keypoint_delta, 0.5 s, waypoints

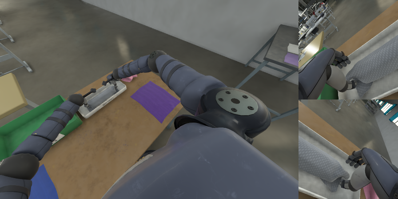R -300 623 569, -8 99 7, -73 -10 68, 49, tips 15 14 124, 21 78 125, 4 78 125, -13 79 122, -27 81 109. L -469 623 385, -8 99 7, 73 10 -68, 49, tips 15 -14 124, 21 -78 125, 4 -78 125, -13 -79 122, -27 -81 109. Base. Head -40 56. Camera 680, 0 83 56, 100 0 0

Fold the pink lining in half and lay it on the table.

R505465497497500502503501496t500500500i500500500m500500500r500500500l500500500 L504465495496499504503500498t500499500i500500500m500500500r500500500l500500500 B500500500
